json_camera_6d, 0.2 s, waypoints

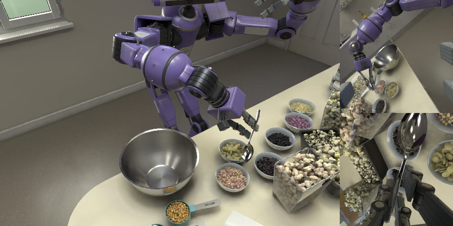R 263 43 790, 71 51 49, -62 10 78, 9. L 385 -408 944, -78 62 -10, -28 -20 94, 128. Camera 721, -6 -78 -62
{"right": {"position": [0.263, 0.043, 0.790], "rotation": [-0.345, 0.855, -0.388, -0.618, 0.104, 0.779], "gripper": 0.009}, "left": {"position": [0.385, -0.408, 0.944], "rotation": [-0.561, -0.762, -0.325, -0.276, -0.198, 0.941], "gripper": 0.128}}

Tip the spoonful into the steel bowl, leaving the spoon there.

{"right": {"position": [0.267, 0.050, 0.786], "rotation": [-0.396, 0.884, -0.249, -0.581, -0.031, 0.813], "gripper": 0.000}, "left": {"position": [0.386, -0.408, 0.944], "rotation": [-0.560, -0.762, -0.324, -0.276, -0.198, 0.941], "gripper": 0.128}}
